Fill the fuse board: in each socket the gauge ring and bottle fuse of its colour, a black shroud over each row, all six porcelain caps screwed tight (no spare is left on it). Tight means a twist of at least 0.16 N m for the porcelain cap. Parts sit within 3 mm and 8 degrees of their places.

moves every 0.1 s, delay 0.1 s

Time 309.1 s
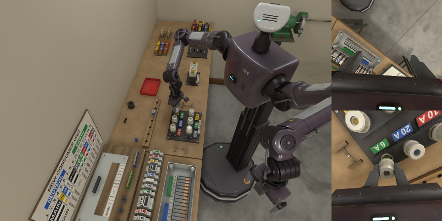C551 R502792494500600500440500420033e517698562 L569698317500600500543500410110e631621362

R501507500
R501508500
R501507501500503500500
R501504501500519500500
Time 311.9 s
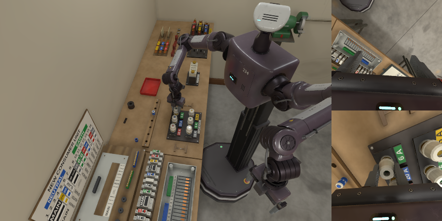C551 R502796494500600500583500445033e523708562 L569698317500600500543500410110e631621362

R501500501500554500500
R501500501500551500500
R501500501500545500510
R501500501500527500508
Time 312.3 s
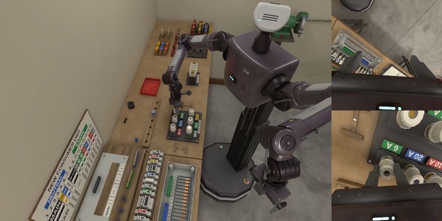C551 R502796494500600500517500402033e522708562 L569698317500600500543500410110e631621362

R501500501500509500500
hold
hold
hold
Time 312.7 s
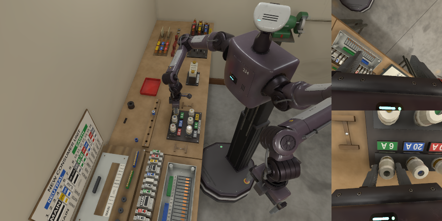C551 R503796494500600500493500400041e523708562 L569698317500600500543500410110e631621362

R501500500500497500500
R501500500500480500500
R501499501500462501500
R501499501499452501500
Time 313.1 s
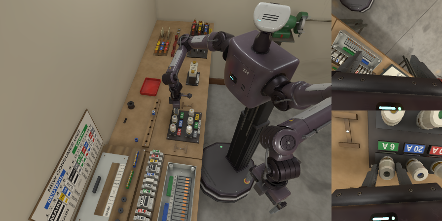C551 R503796494500600500506500400041e523708562 L569698317500600500543500410110e631621362

R501499501500447500500e495494499
R501499501500445500500
R500499501500445500500
R501500501500445500500
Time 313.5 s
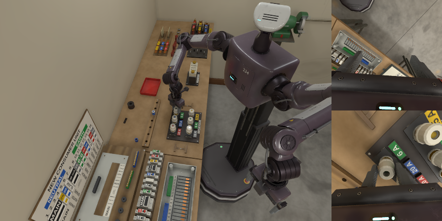C551 R503796494500600500574500433041e521706562 L569698317500600500543500410110e631621362

R501500501500445500500
R501500501500445500500
R500499501500445501500
R501499501500445501500
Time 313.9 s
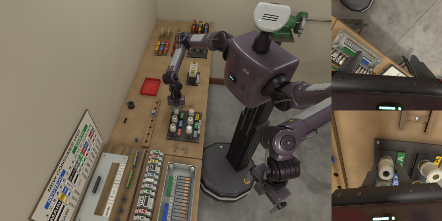C551 R503796494500600500599500511041e521705562 L569698317500600500543500410110e631621362

R501499500500445500500
R500499500500445500500
R501500501500445500500
R501500501500445500500
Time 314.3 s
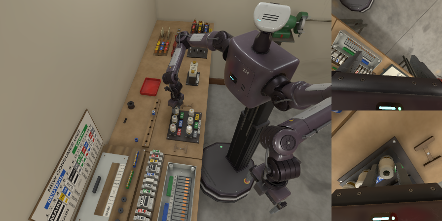C551 R503796494500600500559500581041e520703562 L569698317500600500543500410110e631621362

R501500501500445500500
R501499501500445501500e495495497
R501499501500446501500
R501499501500446500500
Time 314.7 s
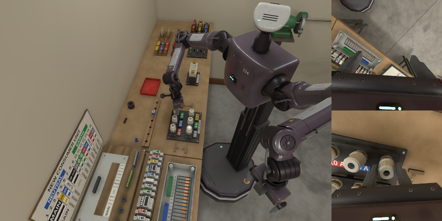C551 R503796494500600500479500598041e519702562 L569698317500600500543500410110e631621362

R501499501500445500500
R500499501500448500500
R501500501500455500500
R501500500500473500500
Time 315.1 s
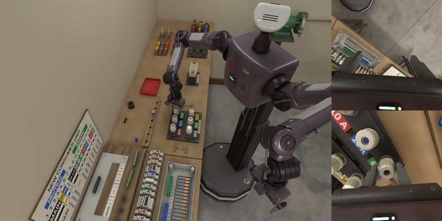C551 R503796494500600500415500552041e518700562 L569698317500600500543500410110e631621362

hold
hold
R501500501500500500460
hold
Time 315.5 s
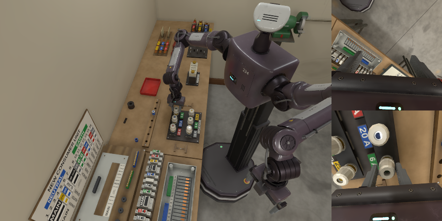C551 R503796494500600500405500530041e518700562 L569698317500600500543500410110e631621362

hold
hold
hold
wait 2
R501499500499520500500
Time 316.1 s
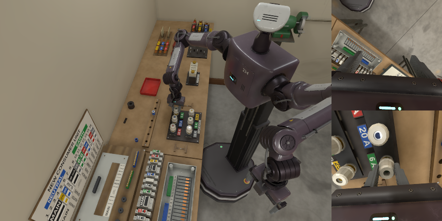C551 R503796494500600500405500530034e518700562 L569698317500600500543500410110e631621362

R501499500499540500500
R501499500500549500500
R501499500499553500500
R501499501499555500500
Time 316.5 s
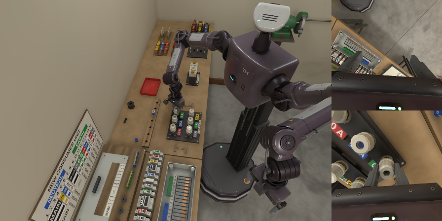C551 R503796494500600500438500578033e518701562 L569698317500600500543500410110e631621362

R501499501500555500500
R501499501500555500500e500502499
R501499501499555500500
R501499501500555500500
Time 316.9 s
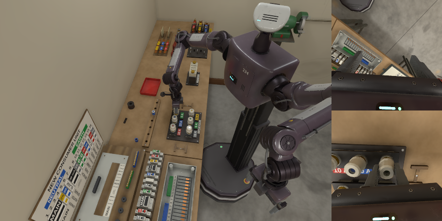C551 R503796494500600500527500596033e519703562 L569698317500600500543500410110e631621362

R501499501500555500500
R501499501500555500500
R501499501500555500500
R501499501500555500500
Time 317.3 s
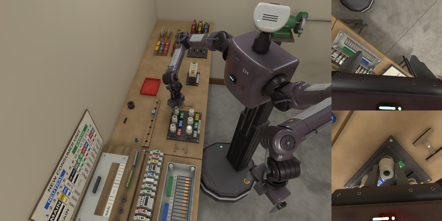C551 R503796494500600500584500554033e520704562 L569698317500600500543500410110e631621362

R501499502500555500500e500501499
R501499502500555500500
R501499502500555500500
R502499502500555500500
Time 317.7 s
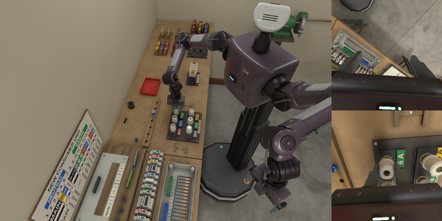C551 R502796494500600500596500474033e521705562 L569698317500600500543500410110e631621362

R502499502500555500500
R502499501500555500500
R502499501500555500500
R502499501500551500500
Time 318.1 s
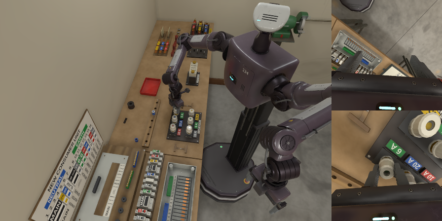C551 R502796494500600500535500406033e522707562 L569698317500600500543500410110e631621362

R502499501500544500510
R502499501500527500508
R502499501500510500500
hold
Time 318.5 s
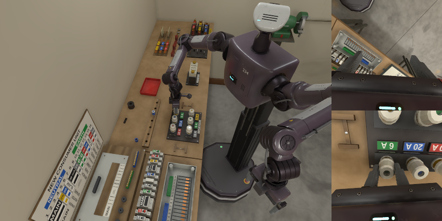C551 R502796494500600500493500400033e523708562 L569698317500600500543500409110e631621362

hold
hold
R501499501500496500500
R500500501500480500500
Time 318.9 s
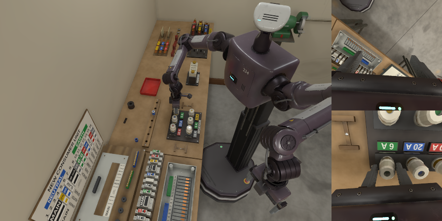C551 R503796494500600500494500400041e523708563 L569698317500600500543500410110e631621362

R500500500500462500500e495496498
R500499500500452500500
R501499501500447500500
R502500501500446500500
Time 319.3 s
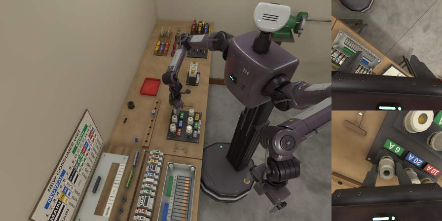C551 R503796494500600500559500419041e522706562 L569698317500600500543500410110e631621362

R501499501500445501500
R501499501500445500500
R501500501500445500500
R500500501500445500500
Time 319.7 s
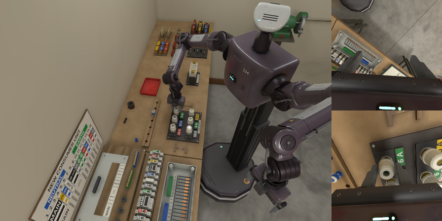C551 R503796494500600500599500490041e521705562 L569698317500600500543500410110e631621362

R500499501500445500500
R501499500500445500500
R501500500500445501500
R501500500500445501500
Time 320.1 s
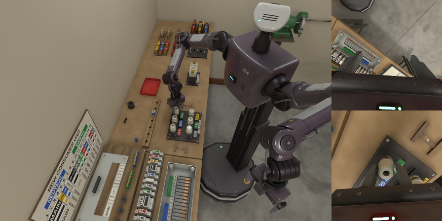C551 R503796494500600500574500567041e520704562 L569698317500600500543500410110e631621362

R501500501500445500500e495494499
R501499501500445500500
R500499501500445500500
R501499501500445500500
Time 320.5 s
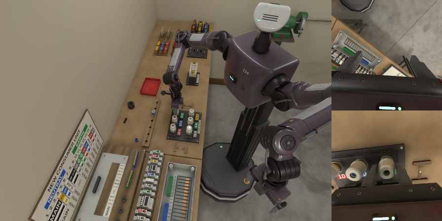C551 R503796494500600500510500599041e519702562 L569698317500600500543500410110e631621362

R501499501500445500500
R501500501500445500500
R501500501500446500500
R501499501500449500500
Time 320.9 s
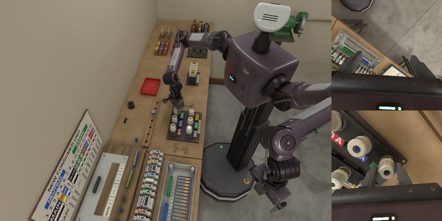C551 R503796494500600500433500574041e518701562 L569698317500600500543500410110e631621362

R501499501500455500500
R501500501500473500500
R500500500500491500500
hold
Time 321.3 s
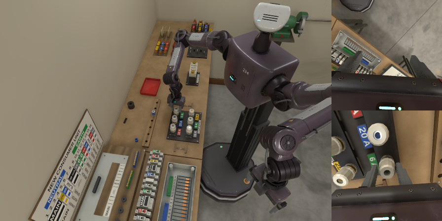C551 R503796494500600500405500530041e518700561 L569698317500600500543500410110e631621362

R501499501499500500460
R501499501
hold
hold
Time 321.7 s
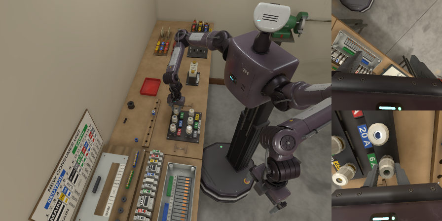C551 R503796494500600500405500530033e518700562 L569698317500600500543500410110e631621362

hold
hold
R501500500500520500500
R501500500500540500500
R501500500500550500500
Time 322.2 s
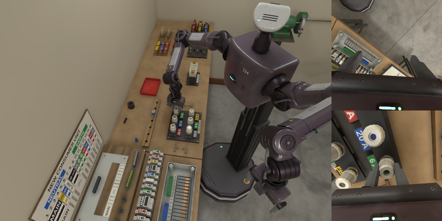C551 R503796494500600500413500549033e518700562 L569698317500600500543500409110e631621362

R501500500500553500500
R501500501500554500500
R501500501500555500500e499501499
R501500501500555500500
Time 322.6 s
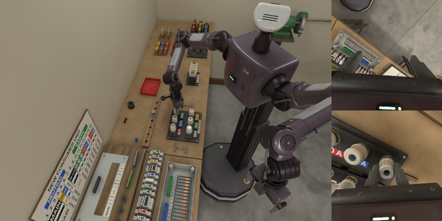C551 R503796494500600500475500597033e519702562 L569698317500600500543500410110e631621362

R501500501500555500500
R501500501500555500500
R501500501500555500500
R501500501500555500500
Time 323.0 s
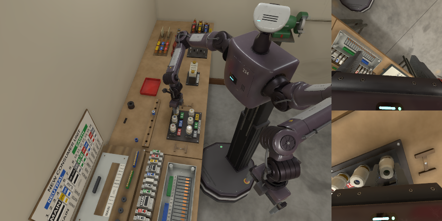C551 R503796494500600500555500584033e519703562 L569698317500600500543500410110e631621362

R501500502500555500500
R501500502500555500500
R501500502500555500500
R501500502499555500500
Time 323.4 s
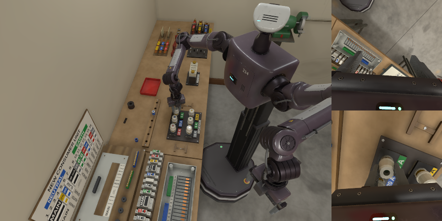C551 R502796494500600500599500515033e520705562 L569698317500600500543500410110e631621363

R501500502499555500500
R502500502500555500500
R502500502500556500500e500501499
R502500502499555500500
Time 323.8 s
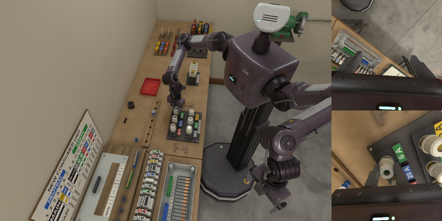C551 R502796494500600500577500437033e521707562 L569698317500600500543500410110e631621363

R502500502499554500500
R502500501500551500500
R502500501500545500510
R502499501499527500508
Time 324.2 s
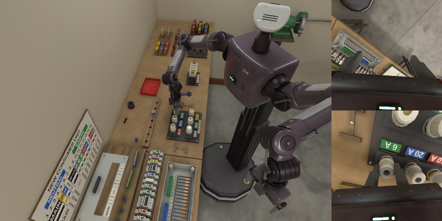C551 R502796494500600500509500400033e522707562 L569698317500600500543500409110e631621362

R502499501500509500500
hold
hold
hold
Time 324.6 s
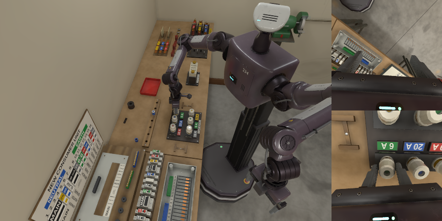C551 R503796494500600500493500400041e523708562 L569698317500600500543500409110e631621362

R501500501500496500500
R500500500500480500500
R500500500500463500500
R501500501500452500500
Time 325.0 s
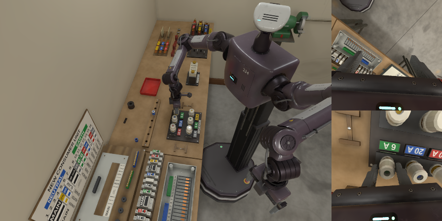C551 R503796494500600500514500401041e523708562 L569698317500600500543500410110e631621362

R501499501500447500500
R501499501499445500500
R501500501499445500500
R501499501500445501500
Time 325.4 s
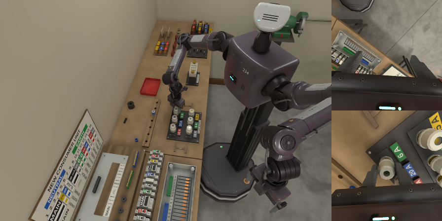C551 R503796494500600500581500441041e522707562 L569698317500600500543500410110e631621362

R501499501500445501500
R500500500500445500500e495495499
R500500500500445500500
R500499501500445500500
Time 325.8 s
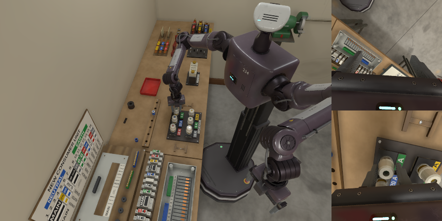C551 R503796494500600500598500521041e521705562 L569698317500600500543500410110e631621362

R502499501500445500500
R501500501500445501500
R501500501500445501500
R501499501500445500500
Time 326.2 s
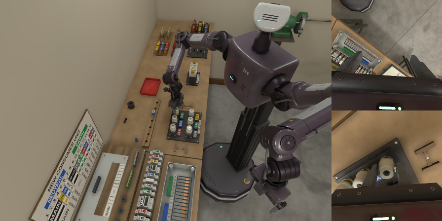C551 R503796494500600500550500587041e520703562 L569698317500600500543500410110e631621362

R500499500500446500500
R500500500500446500500
R501500501500445500500
R501499501500445500500
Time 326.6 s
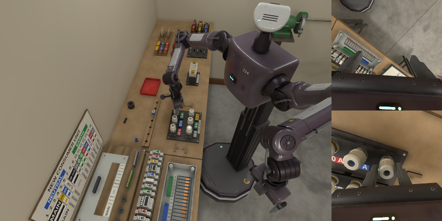C551 R503796494500600500469500595041e519702562 L569698317500600500543500410110e631621362

R501499501500446500500e496496498
R501500501500449500500
R501500501500455501500
R501500501500473500500
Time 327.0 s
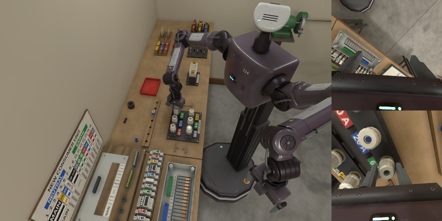C551 R503796494500600500411500545041e518701561 L569698317500600500543500410110e631621362

R500499500499491500500
hold
R501499501500500500460
hold
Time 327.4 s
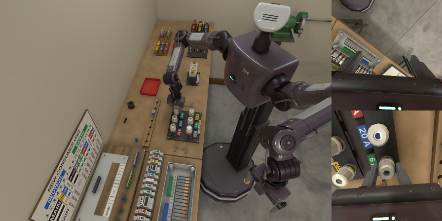C551 R503796494500600500405500530041e518700562 L569698317500600500543500410110e631621362

hold
hold
hold
hold
R501500500500503500500
